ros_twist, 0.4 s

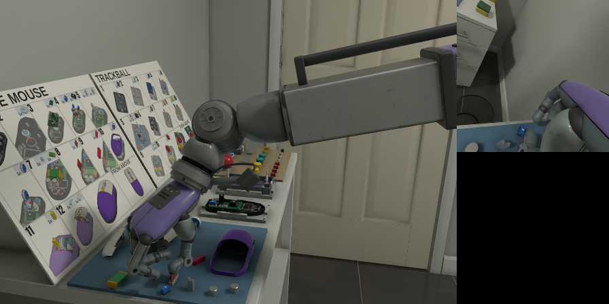R 676 320 27, 0 0 -100, 38 93 0, 1, tips 18 33 104, 18 62 104, 6 36 87, -9 31 79, -18 32 70. Base. Camera 338 726 371, 48 -83 -29, -87 -50 1

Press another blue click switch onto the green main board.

twist: {linear: {x: -0.004, y: 0.001, z: -0.033}, angular: {x: 0.00, y: 0.00, z: 0.00}}
gripper: {position: 0.001}
thumb: {thumb_x: 0.000, thumb_y: 0.000, thumb_z: 0.000}
index: {index_x: 0.000, index_y: 0.000, index_z: 0.000}
middle: {middle_x: 0.000, middle_y: 0.000, middle_z: 0.000}
ring: {ring_x: 0.000, ring_y: 0.000, ring_z: 0.000}
little: {little_x: 0.000, little_y: 0.000, little_z: 0.000}
cmd_vel: {linear: {x: 0.000, y: 0.000}, angular: {z: 0.000}}
